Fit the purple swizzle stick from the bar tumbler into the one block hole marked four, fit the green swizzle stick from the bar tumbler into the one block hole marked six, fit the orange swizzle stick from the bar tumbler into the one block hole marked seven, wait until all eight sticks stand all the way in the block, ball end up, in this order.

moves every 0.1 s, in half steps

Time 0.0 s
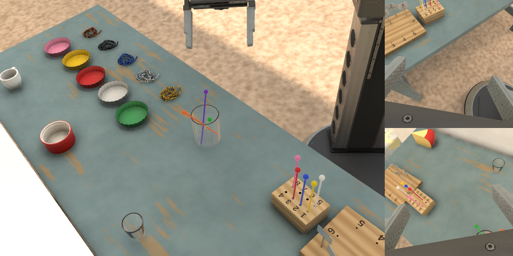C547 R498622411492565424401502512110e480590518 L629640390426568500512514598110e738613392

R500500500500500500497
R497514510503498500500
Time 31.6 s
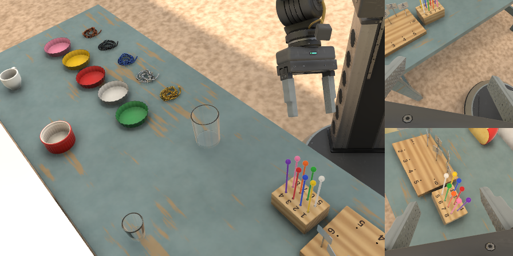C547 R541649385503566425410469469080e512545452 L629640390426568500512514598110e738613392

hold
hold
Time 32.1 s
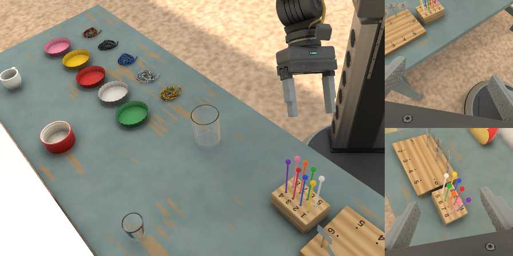C547 R541649385503566425410469469080e512545452 L629640390426568500512514598110e738613392

done
